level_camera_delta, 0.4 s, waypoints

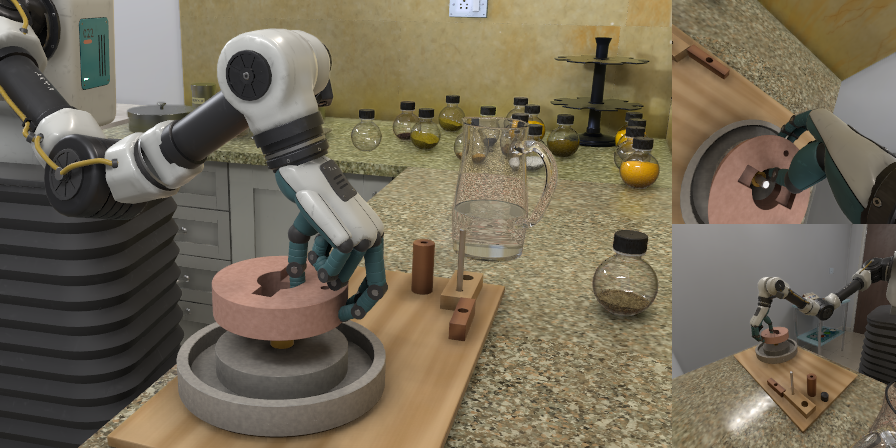R -9 286 686, -24 97 9, 90 26 -35, 39, tips 15 19 124, 24 74 125, 6 74 125, -10 42 56, -22 42 51. Base. Camera 404, 0 30 95, 100 -1 0

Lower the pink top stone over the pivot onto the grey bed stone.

R500527501501501500485t504541484i497479494m499479492r500500500l500500500 B500500500
